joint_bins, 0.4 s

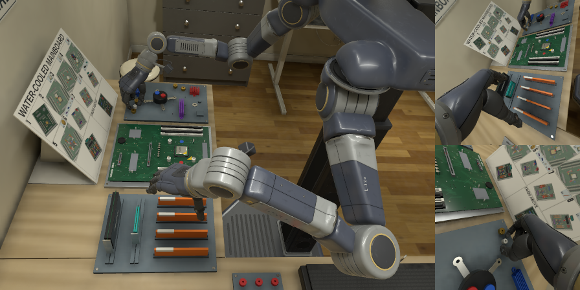R joints 40 39 -49 68 51 -65 -40, 583 -221 15, 0 -1 -100, 77 64 0, 11, tips 15 29 124, 15 65 125, 6 44 74, -9 40 66, -21 39 60. L joints 86 62 -72 108 86 -81 -30, 413 309 192, 0 0 -100, -71 70 0, 96, tips 15 12 123, 21 -106 124, 4 -106 125, -13 -107 122, -28 -104 102. Torso joints 607. Base. Camera 424 746 825, -12 -69 -72, -99 6 10

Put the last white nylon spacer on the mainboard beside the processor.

128 128 128 128 128 128 128 9 128 133 128 128 124 128 128 128 128 128 128 128 128 128 128 128 128 128 128 128 128 128 255 128 128 128 128 128 128 128 128 128 128 128 128 128 128 128 128 128 128 128
